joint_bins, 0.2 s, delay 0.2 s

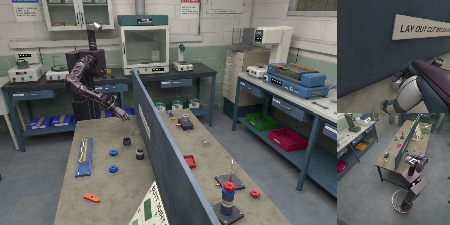R joints 28 76 -52 85 85 -20 35, 498 -407 105, 20 45 -87, 92 -39 0, 28, tips 12 12 104, 13 67 105, 5 37 63, -8 34 56, -17 33 50. Torso joints 784. Base. Camera 1191 -1798 812, -24 89 -40, 97 26 -1

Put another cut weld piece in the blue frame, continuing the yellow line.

107 122 154 135 57 115 210 88 128 128 128 128 128 128 128 128 128 128 128 128 128 128 128 128 128 128 128
